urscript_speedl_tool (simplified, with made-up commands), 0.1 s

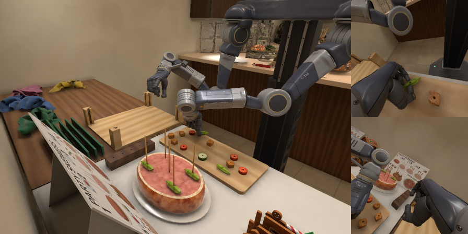R -65 306 839, 2 87 -49, -41 -44 -80, 14, tips 17 27 106, 17 67 108, 6 43 74, -10 40 66, -21 39 59. L 115 456 787, 22 98 -3, -13 0 -99, 4, tips 18 -33 106, 18 -59 108, 7 -44 66, -10 -41 60, -22 -40 55. Base. Camera 489, 0 43 90, 100 -1 0

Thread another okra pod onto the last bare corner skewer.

right: speedl(in_tool([0.000, 0.000, 0.000, 0.00, 0.00, 0.00]), a=5)
right: rq_move(219)
right: set_thumb([0.000, 0.000, 0.000])
right: set_index([0.000, 0.000, 0.000])
right: set_middle([0.000, 0.000, 0.000])
right: set_ring([0.000, 0.000, 0.000])
right: set_little([0.000, 0.000, 0.000])
left: speedl(in_tool([0.021, 0.039, -0.134, 0.25, 0.00, -1.10]), a=5)
left: rq_move(255)
left: set_thumb([0.000, 0.000, 0.000])
left: set_index([0.009, 0.011, 0.004])
left: set_middle([0.000, 0.000, 0.000])
left: set_ring([0.000, 0.000, 0.000])
left: set_little([-0.012, 0.000, -0.014])
set_base([0.000, 0.000, 0.00])
